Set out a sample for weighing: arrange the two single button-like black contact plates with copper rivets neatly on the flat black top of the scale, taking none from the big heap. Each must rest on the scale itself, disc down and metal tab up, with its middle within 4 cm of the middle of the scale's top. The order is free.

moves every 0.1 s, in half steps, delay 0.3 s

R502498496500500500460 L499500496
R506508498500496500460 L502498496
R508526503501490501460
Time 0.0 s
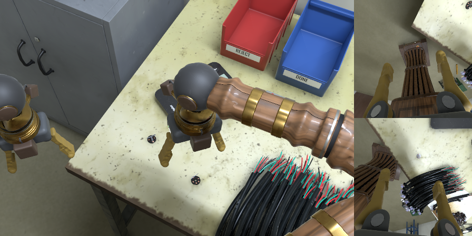C558 R506672337500600501595500530100e571611291 L431678336500600500596500529100e371606291

R511554509504486502460
R513576515505484503473
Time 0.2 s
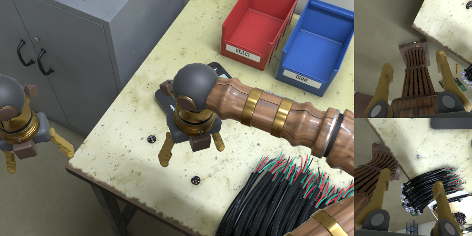C558 R506672337500600500595500530094e570611291 L430678336500600500596500529100e371606291

R514592519505482503500
R516602521505482503500
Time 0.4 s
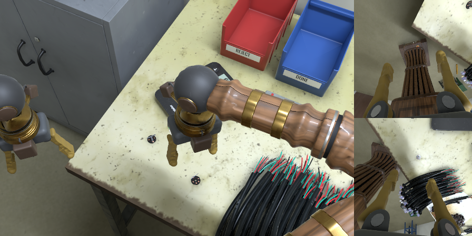C558 R506673337500600501595500532067e571612291 L430678336500600500596500529100e371606291

R514604519507480502500e473506545
R515602516507480502500e472506546
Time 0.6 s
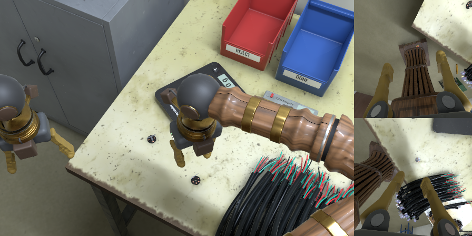C558 R507682339498600502593501538040e571614291 L431678336500600500596500529100e371606291

R512592513507480502500e470506548
R509582510508482503500
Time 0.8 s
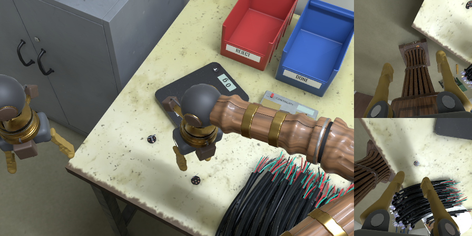C558 R508691342497600503590501543040e571616293 L431678336500600500596500529100e371606291

R507566505508482503500
R506552500505484503500
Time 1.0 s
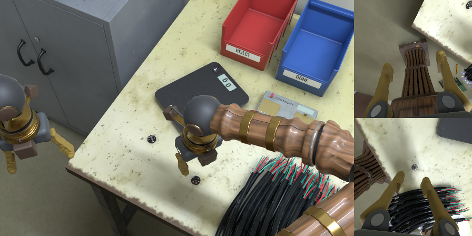C558 R509700343497600505587501549040e570618295 L431678336500600500596500529100e371606291

R504536499504488502500
R503522497
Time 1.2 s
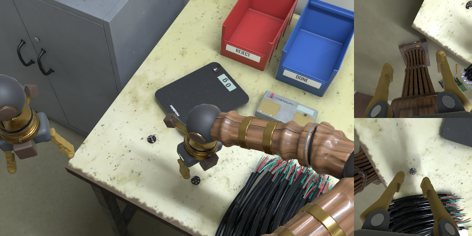C558 R510707345495600507584500554040e569619297 L431678336500600500596500529100e371605291

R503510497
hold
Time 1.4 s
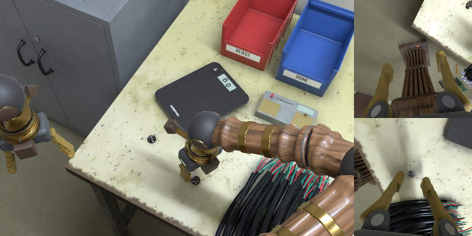C558 R510712345494600508582500558040e568620298 L431678336500600500596500529100e371605291

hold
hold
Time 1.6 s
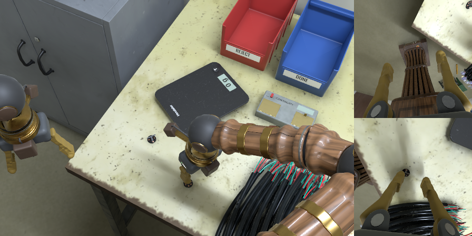C558 R510714345494599508581500559040e568620299 L431678336500600500596500529100e371605291

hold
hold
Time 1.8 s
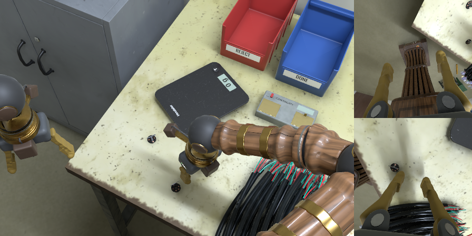C558 R510714345494599509581500559040e567620299 L431678336500600500596500529100e371606291

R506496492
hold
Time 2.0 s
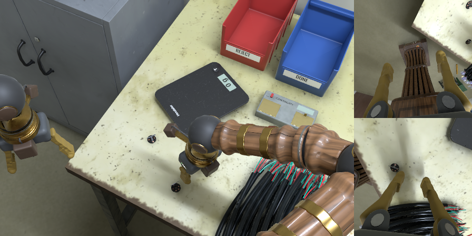C558 R510714345494599509581500559040e567620299 L431678336500600500596500529100e371606291

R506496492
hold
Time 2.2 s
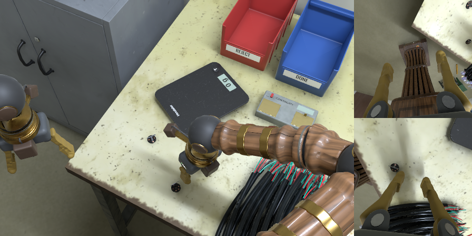C558 R510714345494599509581500559040e567621299 L431678336500600500596500529100e371606291

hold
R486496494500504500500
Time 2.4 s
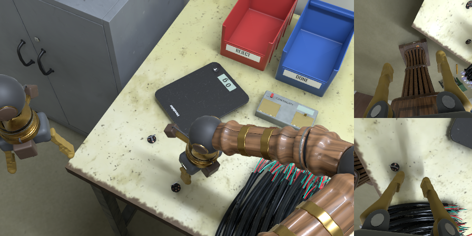C558 R510714345494599509581500559040e568621299 L431678336500600500596500529100e371606291

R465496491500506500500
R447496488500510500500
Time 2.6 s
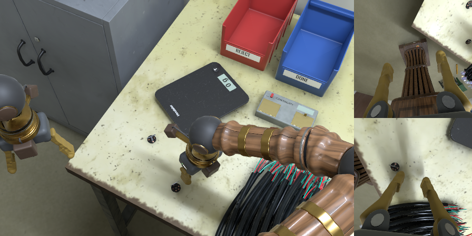C558 R510714345494599509581500559040e568621298 L431678336500600500596500529100e371606291

R438498488500510500500
R444498488500510500500
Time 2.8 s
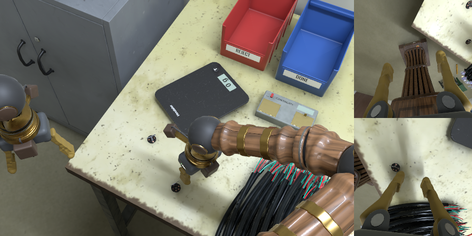C558 R509714345494599509581500558040e568621299 L431678336500600500596500529100e371606291

R455498489500508500500
R471498491
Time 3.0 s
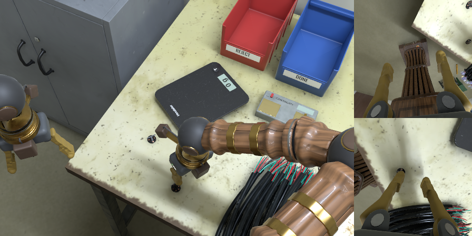C558 R505714344494599509583500556040e564618303 L431678336500600500596500529100e371606291

R483498493
R493498495
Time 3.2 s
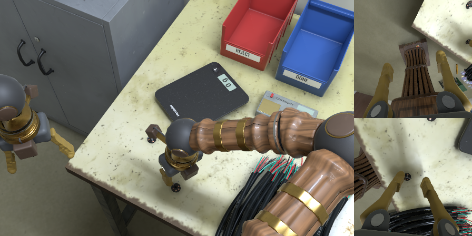C558 R498714343495599509585500553040e560616307 L431678336500600500596500529100e371605291

hold
hold
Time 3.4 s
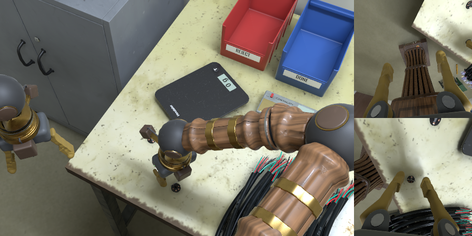C558 R496714343495599509585500552040e557615310 L430678336500600500596500529100e371605291

hold
R509502489e489510512
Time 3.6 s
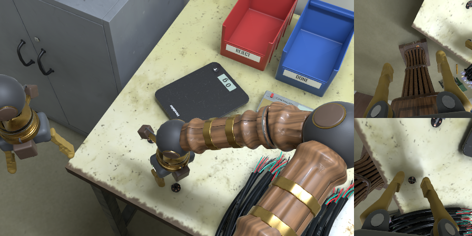C558 R495714343495599509585500552040e556614310 L431678336500600500596500529100e371605291

R515506481
R518520478500498500500
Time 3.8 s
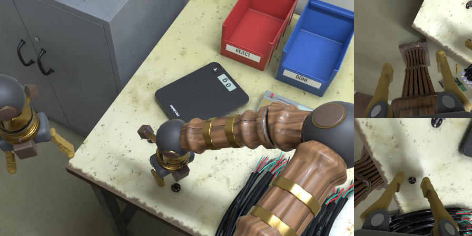C558 R495714343495599509585500552040e556614310 L431678336500600500596500529100e371606291

R518532481
R512538487
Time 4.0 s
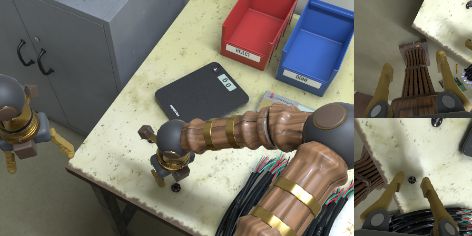C558 R495714342495599509585500552040e556615310 L430678336500600500596500529100e371606291

R508534491
R503524495
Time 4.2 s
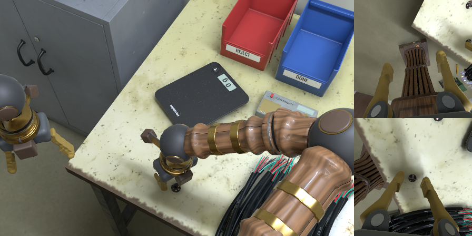C558 R496715341494599509585500552040e558616309 L431678336500600500596500529100e371606291

R502512496
hold
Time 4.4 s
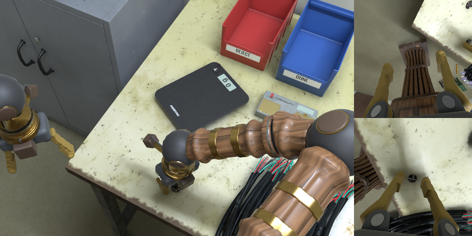C558 R498719340494599509585500553040e558618309 L431678336500600500596500529100e371606291

R502500496
hold
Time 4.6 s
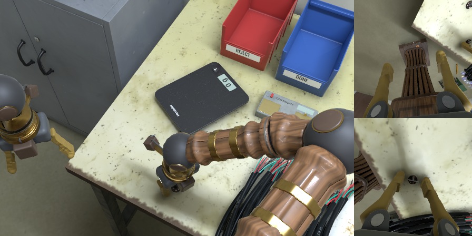C558 R498721340494599509585500553040e557619310 L431678336500600500596500529100e371606291

hold
hold
